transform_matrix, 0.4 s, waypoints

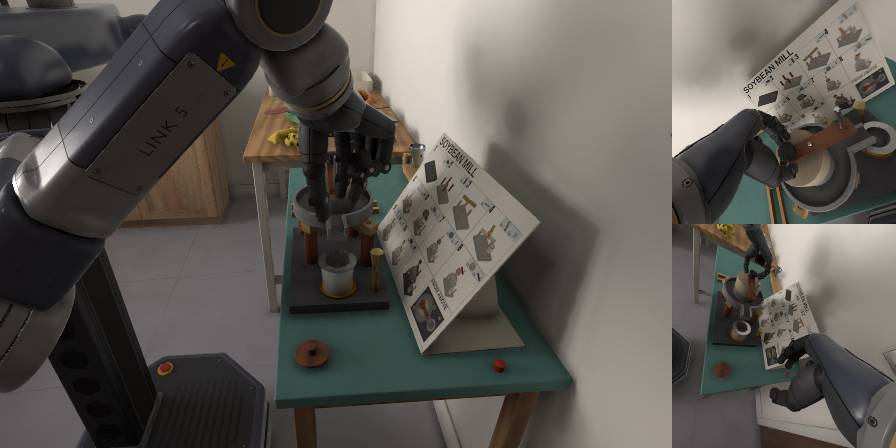R 441 -326 1100, 0 0 -100, 55 83 0, 38, tips 15 20 125, 24 73 126, 6 73 125, -10 40 66, -21 39 59. L 461 76 1000, -1 -1 -100, -100 -5 1, 36, tips 15 -21 124, 23 -73 125, 6 -72 126, -10 -41 66, -22 -39 59. Base. Camera 414 -720 1301, 6 86 -51, 100 -7 -1
right matrix: -0.832 0.554 -0.001 0.441 0.554 0.832 0.004 -0.326 0.003 0.003 -1.000 1.100; gripper: 0.038; thumb: 0.015 0.020 0.125; index: 0.024 0.073 0.126; middle: 0.006 0.073 0.125; ring: -0.010 0.040 0.066; little: -0.021 0.039 0.059
left matrix: 0.047 -0.999 -0.008 0.461 -0.999 -0.047 -0.010 0.076 0.009 0.009 -1.000 1.000; gripper: 0.036; thumb: 0.015 -0.021 0.124; index: 0.023 -0.073 0.125; middle: 0.006 -0.072 0.126; ring: -0.010 -0.041 0.066; little: -0.022 -0.039 0.059
base: 0.000 0.000 0.000

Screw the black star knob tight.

right matrix: -0.832 0.554 -0.001 0.441 0.554 0.832 0.004 -0.328 0.003 0.003 -1.000 1.100; thumb: 0.015 0.019 0.125; little: -0.022 0.039 0.058
left matrix: 0.607 -0.795 -0.006 0.462 -0.795 -0.607 0.001 0.075 -0.005 0.004 -1.000 1.000; thumb: 0.016 -0.021 0.124; ring: -0.010 -0.041 0.065; little: -0.021 -0.039 0.058
